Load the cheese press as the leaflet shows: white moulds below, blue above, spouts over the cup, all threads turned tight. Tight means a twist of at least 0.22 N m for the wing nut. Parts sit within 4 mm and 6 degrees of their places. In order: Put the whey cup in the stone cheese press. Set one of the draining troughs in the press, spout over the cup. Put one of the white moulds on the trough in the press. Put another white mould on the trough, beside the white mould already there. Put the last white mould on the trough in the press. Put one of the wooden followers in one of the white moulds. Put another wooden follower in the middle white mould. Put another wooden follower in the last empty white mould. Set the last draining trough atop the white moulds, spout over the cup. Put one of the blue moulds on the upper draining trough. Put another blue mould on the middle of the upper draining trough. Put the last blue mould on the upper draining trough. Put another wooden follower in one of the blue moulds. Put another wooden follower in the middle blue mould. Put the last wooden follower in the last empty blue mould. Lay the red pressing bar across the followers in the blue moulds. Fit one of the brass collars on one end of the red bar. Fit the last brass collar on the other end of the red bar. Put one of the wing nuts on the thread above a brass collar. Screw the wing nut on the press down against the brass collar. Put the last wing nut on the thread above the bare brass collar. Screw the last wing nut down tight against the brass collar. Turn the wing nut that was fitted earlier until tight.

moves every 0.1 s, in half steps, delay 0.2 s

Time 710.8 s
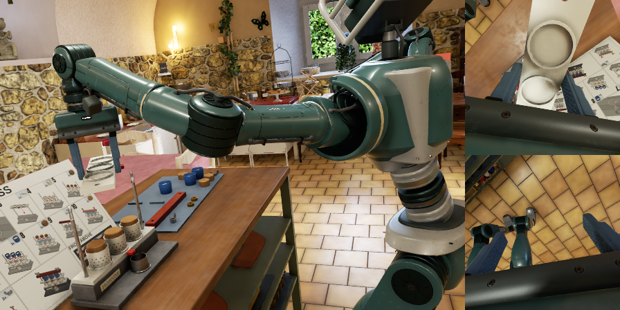C514 R589597597501600499568500574110e659513593 L428552427500600500405500470058e487528399

hold
hold
hold
hold
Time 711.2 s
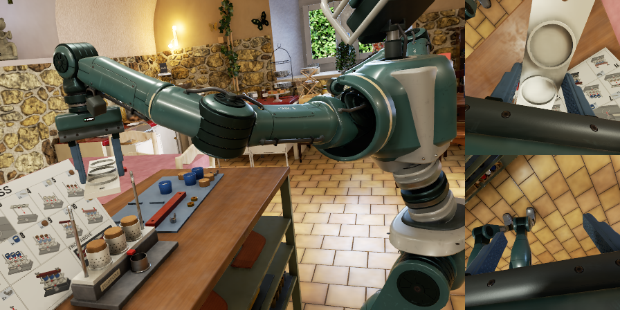C514 R587597596501600499566500575110e656513594 L430552423500600500405500467058e491528394

L493504512500506500500
L486508527500514500500
L479512539499522502500
L473516547499526502500
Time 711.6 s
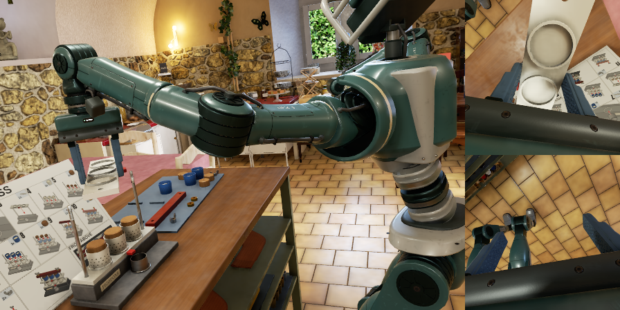C514 R587597596501600499566500575110e656513594 L429552424501600500405500470058e491528394

L468520556500530500500
L468520560502534501500
L468520560502534501500
L468520560502534501500
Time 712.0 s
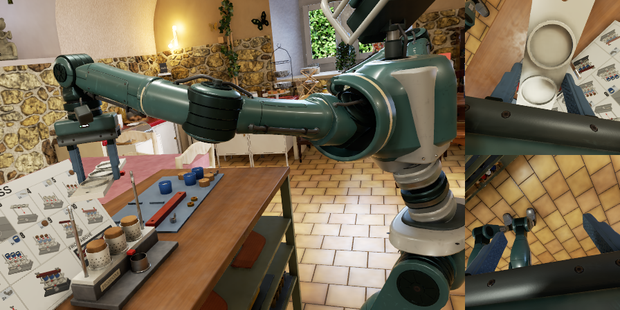C514 R587597596501600499566500575110e656513594 L424556433500600499401500486058e487523401

L465522561500534500500
L466520559500534500500
L470518555500530500500
L477514544501524503500
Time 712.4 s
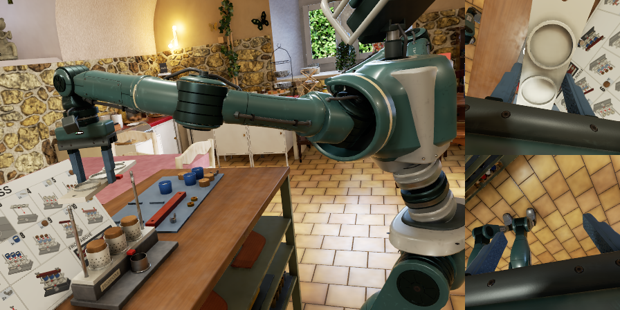C514 R587597596501600499566500575110e656513594 L416561447500600500401500514058e482520412

L483510530501516503500
L490506519502512501500
L495502511
L498500504
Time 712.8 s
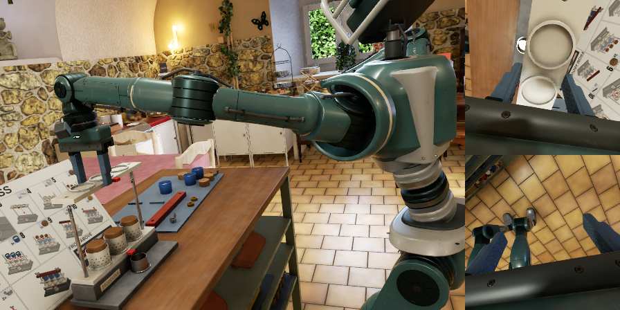C514 R587597596501600499566500575110e656513594 L412564455500600500404500530058e479520422

hold
hold
L500502500
L500504500
L500508500500498500500
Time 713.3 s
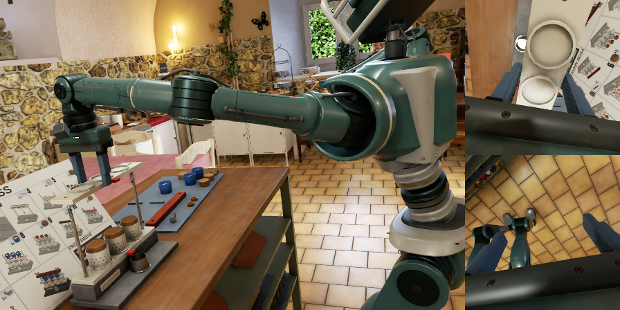C514 R587597596501600499566500575110e656513594 L411564456500600500405500531058e478520423

L500510500e500496500
L500510500
L502506501
L503506499
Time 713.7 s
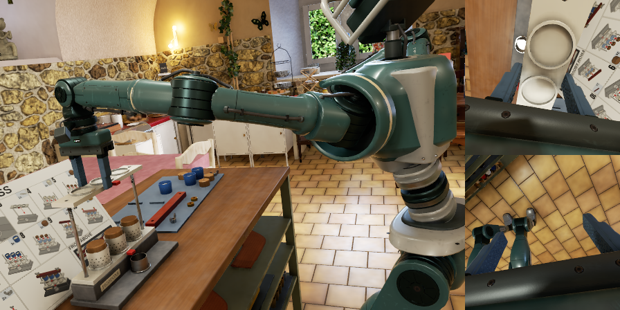C514 R587597596501600499566500575110e656513594 L411566456500600500405500530058e478520423

L501504498
L498504499
hold
hold
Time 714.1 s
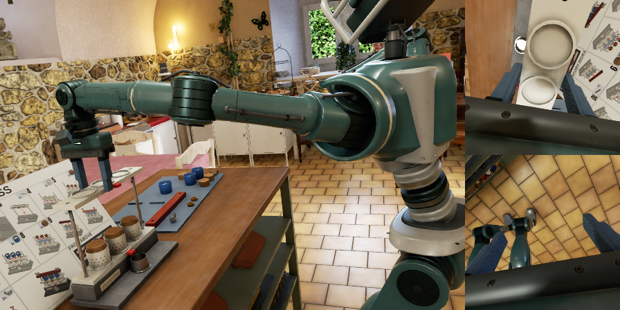C514 R587597596501600499566500575110e656513594 L411567456500600500405500531058e478520422

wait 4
L501498503
hold
hold
hold
L500514500
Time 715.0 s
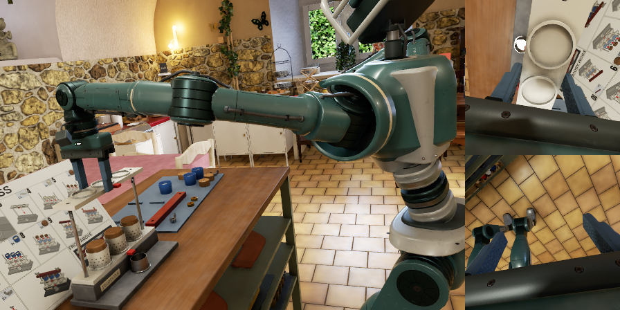C514 R587597596501600499566500575110e656513594 L411567456500600500405500530058e478520423

L500532500
L500550500
L500560500
L500572500
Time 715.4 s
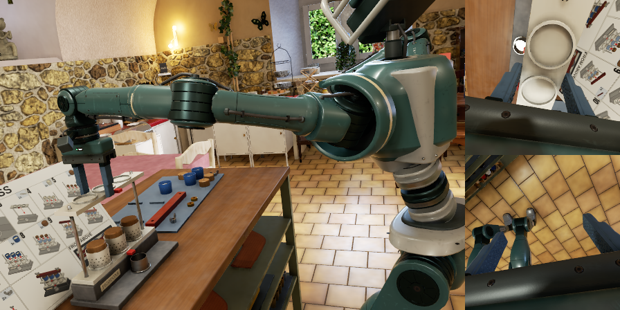C514 R587597596501600499566500575110e656513594 L411572456500600500405500530058e478521422

L500576500
L500566500
L500550500
L500534500
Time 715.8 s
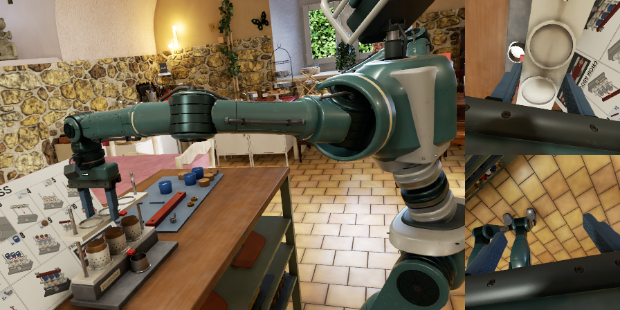C514 R587597596501600499566500575110e656513594 L411587456500600500405500531058e477527420

L500522500
L500512500
L500508500
hold
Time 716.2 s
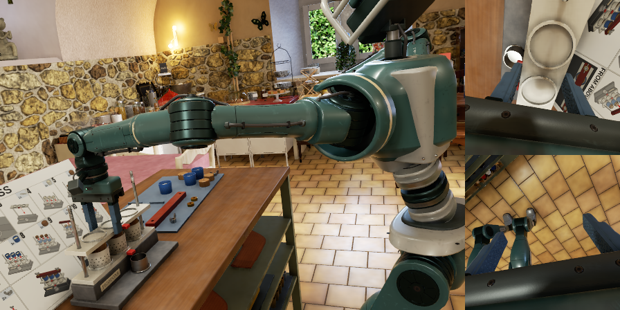C514 R587597596501600499566500575110e656513594 L411594456500600500405500531058e477530420

hold
L500500500498500499500
hold
hold
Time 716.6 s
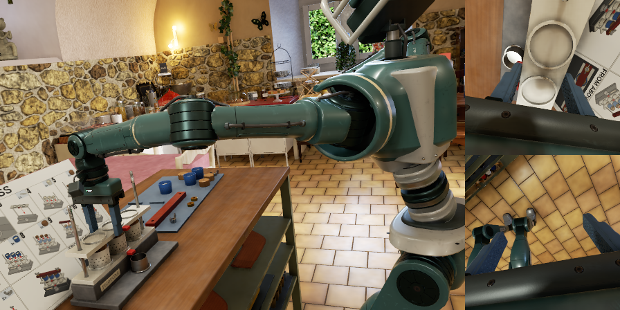C514 R587597596501600499566500575110e656513594 L411594456500600501405500531058e477530420

L500500500500500500510
L500500500500500500508
hold
hold
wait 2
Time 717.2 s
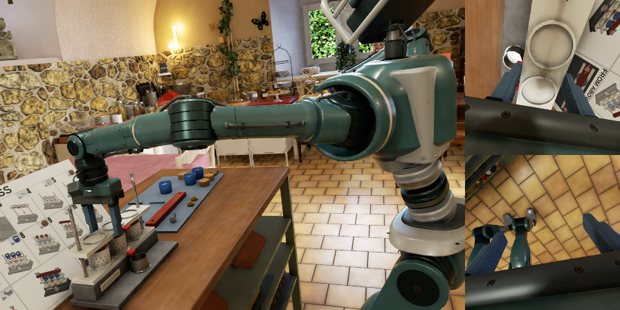C514 R587597596501600499566500575110e656513594 L411594456500600500405500531058e477530421

hold
hold
L500480500
L502460501
L509442510495494502500
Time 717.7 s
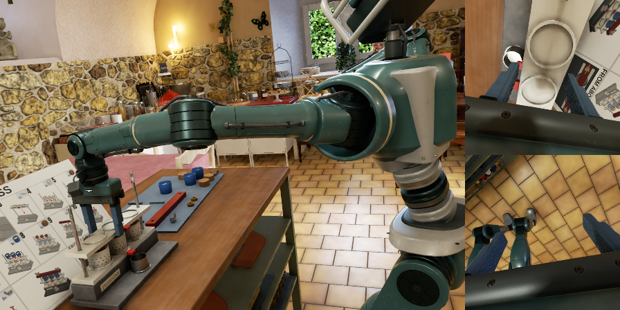C514 R587597596501600499566500575110e656513594 L411594456500600500405500531066e477530421

L516432520490488502500
L526432535488482503500
L534436543483478504500
L539438547481476503500
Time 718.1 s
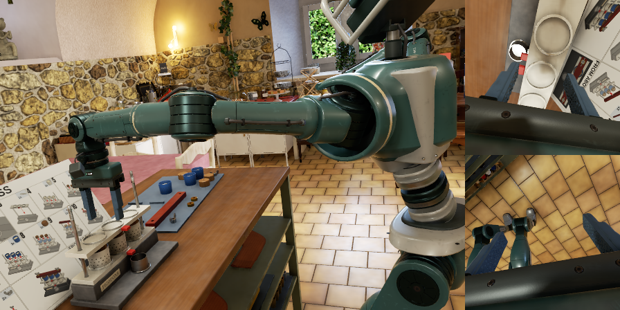C514 R587597596501600499566500575110e656513594 L413584458499600497404500527066e477526421

L539438547481474503500
L535446541482476501500
L529456534485480500500
L522470525489486500500
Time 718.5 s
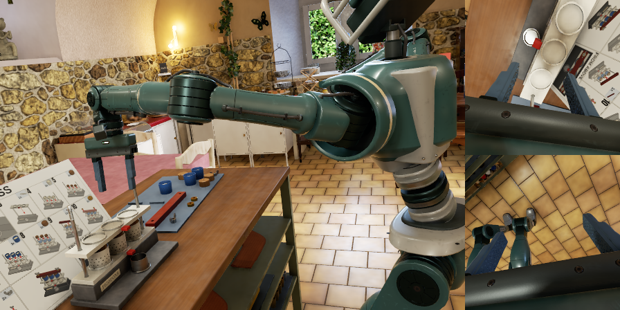C514 R587597596501600499566500575110e656513594 L420570468498599484400500510066e478519427

L515480517494492499500
L507490509
L503496503
hold
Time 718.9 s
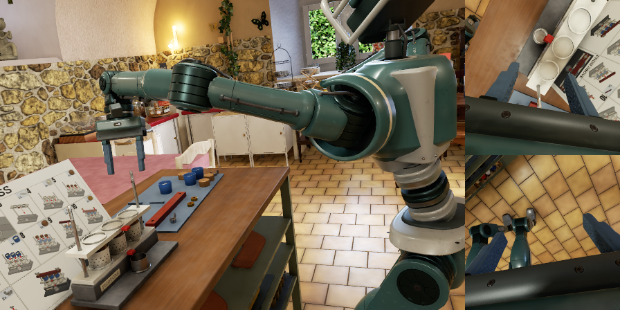C514 R587597596501600499566500575110e656513594 L425563473500597476400499499066e478515433

hold
B501500499
B507497491
B518493477
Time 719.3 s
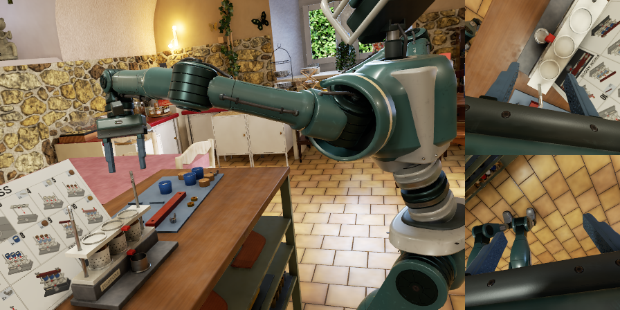C514 R587597596501600499566500575110e656513594 L425562474500597476400500499066e478515434

B531487460
B543481446
B551477436
B556474429
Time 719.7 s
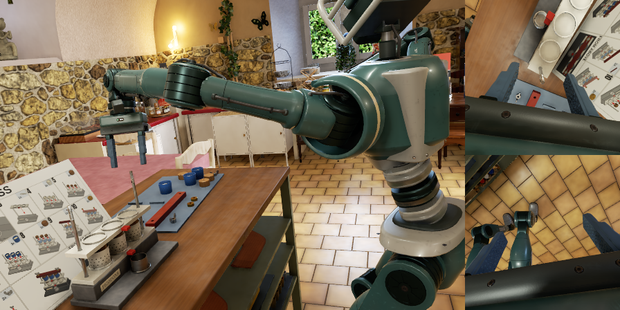C514 R591597602501600500570500571110e660513597 L422562490499597476400500505066e472515447

B556474428
B554475431
B549478436
B540482448
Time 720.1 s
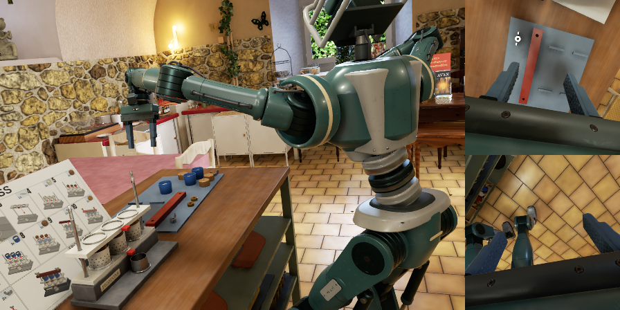C514 R604597622500600499581500558110e673513605 L419563540495597476402500522066e460515495

B530487461
B517493478
hold
hold
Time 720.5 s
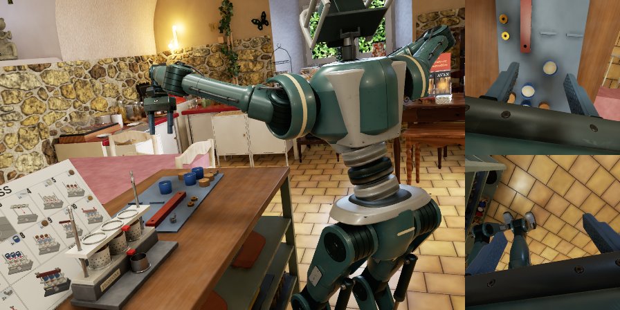C514 R622597639500600499591500542110e685513609 L425563592490597477408500539066e457515534

hold
hold
hold
hold
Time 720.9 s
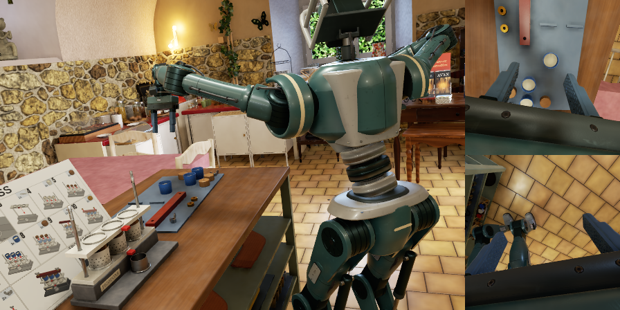C514 R624597639500600499591500541110e686513609 L426562595490597478408500540066e457515537

hold
L497518503
L493540506
L486562507
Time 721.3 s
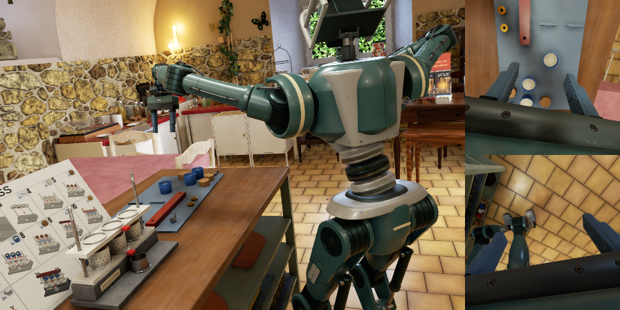C514 R624597640500600499591500541110e686513609 L426562595490597478408500540066e457515537

L483576508
L483586510
L482590512
L481592514
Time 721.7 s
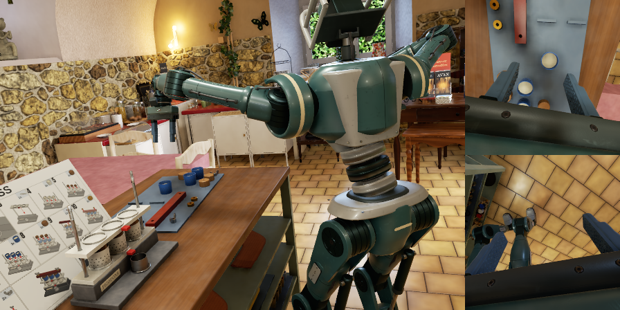C514 R624597640500600499591500541110e686513609 L423574597490597478408500540066e456519539

L482592512
L485584511500498500500
L487570510
L491548507
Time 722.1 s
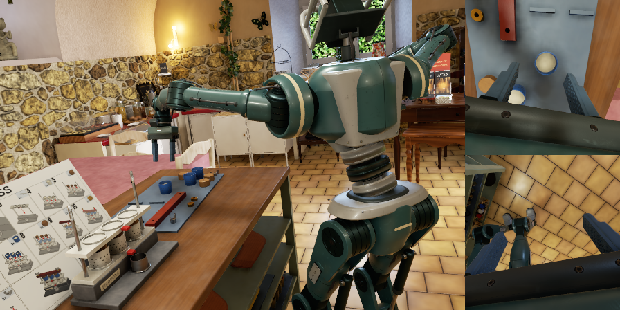C514 R624597640500600499591500541110e686513609 L420593599490597477408500540066e455528544

L494530504
L497514501
hold
hold
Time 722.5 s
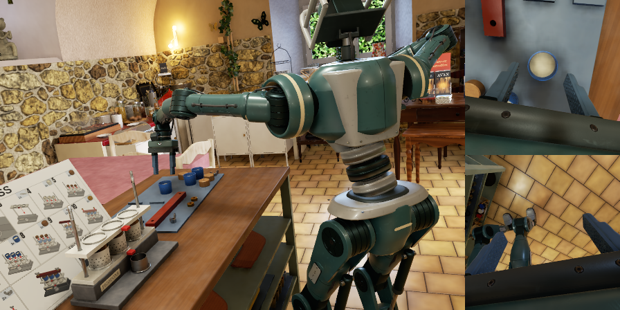C514 R624597640500600499591500541110e686513609 L417604601491597477408500539066e456534548

hold
hold
L498500499
L499500497
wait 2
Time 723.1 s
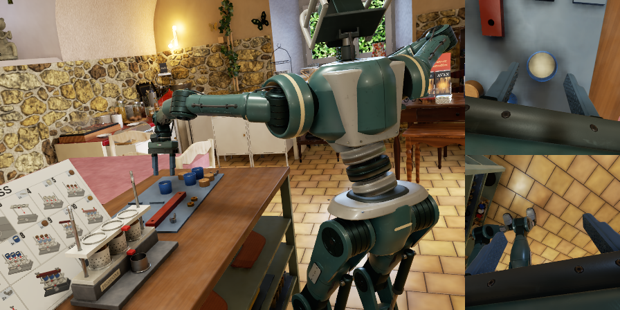C514 R624597640500600499591500541110e686513609 L417605601490597477408500539066e456535548

hold
L497512497500500500497
L495526491
L495536491
L498536495
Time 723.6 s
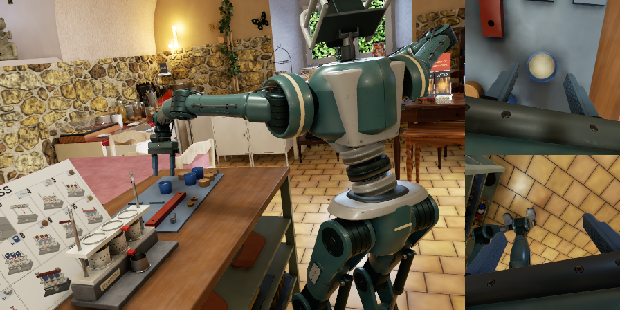C514 R624597640500600499591500541110e686513609 L417605600490597478408500539063e456535548

L500532500
L500524500
L500516500
L500510500
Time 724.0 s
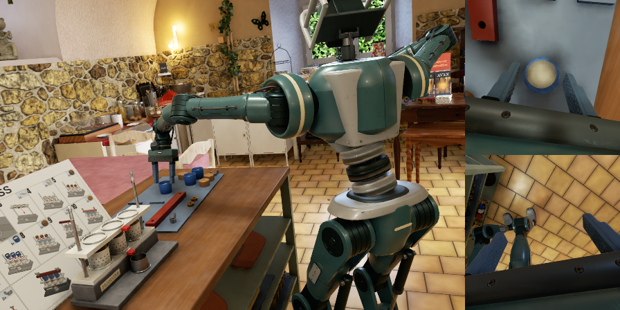C514 R624597640500600499591500541110e686513609 L416613599490597477408500539063e456538548

hold
L500502500
hold
L500500500
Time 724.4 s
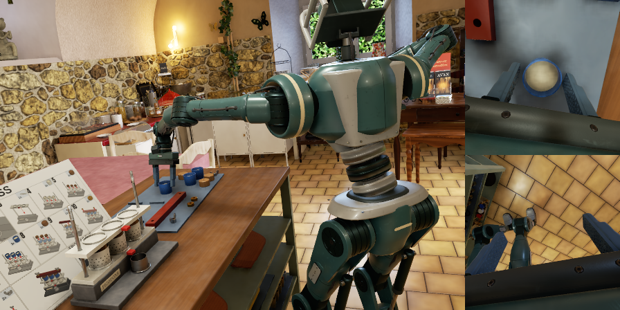C514 R624597640500600499591500541110e686513609 L416615599490597477408500539063e456540549

L500500500502500501479
hold
hold
hold
hold
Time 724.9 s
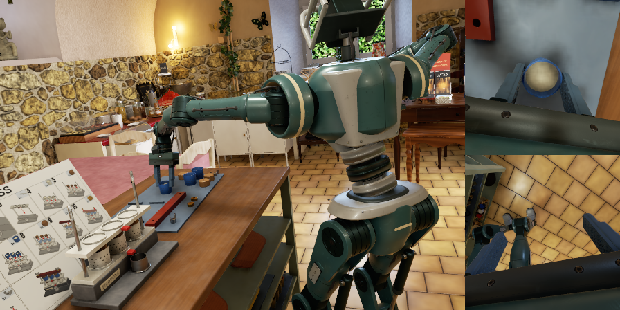C514 R624597640500600499591500541110e686513609 L416615599490597478408499539050e456539548

hold
L500480500e500484500
L500460500
L500444500
L499440497
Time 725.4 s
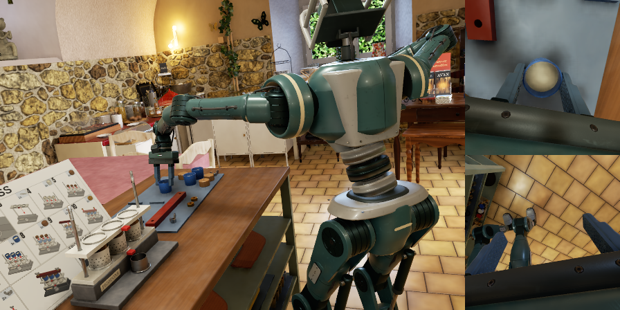C514 R624597640500600499591500541110e686513609 L416613599490597478408499539050e456538548

L498444499
L499456497
L499476497
hold
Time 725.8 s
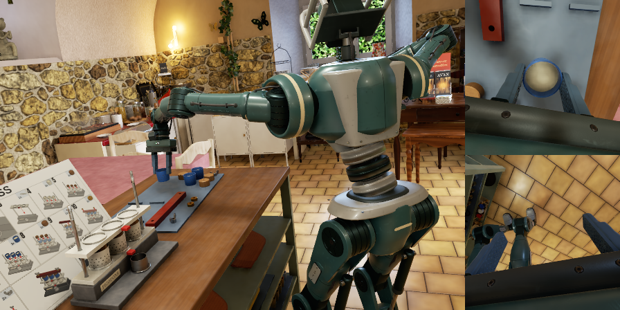C514 R624597640500600499591500541110e686513609 L416601599490597478408499539050e455533546

hold
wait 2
B500500501
B501498508
B502496520
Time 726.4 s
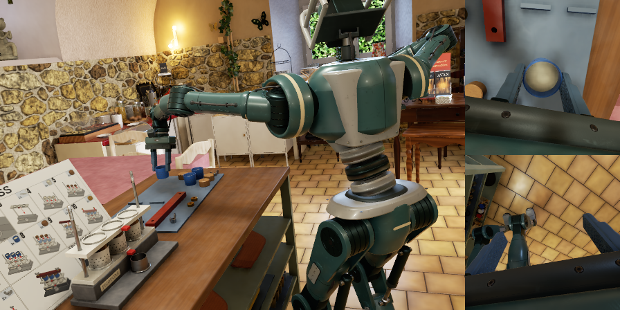C514 R624597640500600499591500541110e686513609 L416600599490597478408499539050e455531545

B505492535
B507490548
B509487560
B510485568
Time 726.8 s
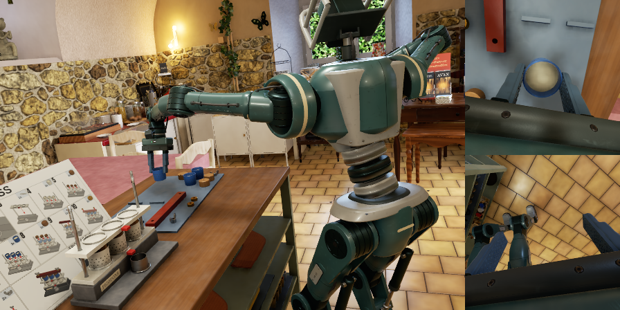C514 R620597642500600499590500544110e682513616 L414600593491597478407499536050e456531540

B511484575
B511484577
B511484575
B511485572
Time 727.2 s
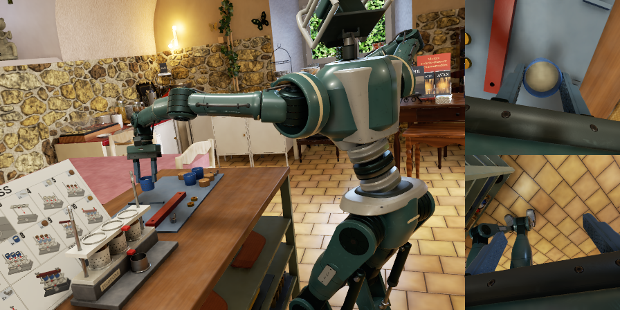C514 R600597654501600499579500562110e667513639 L408600564496597477401499516050e459531521

B510486567
B508488557
B506490546
B504493532
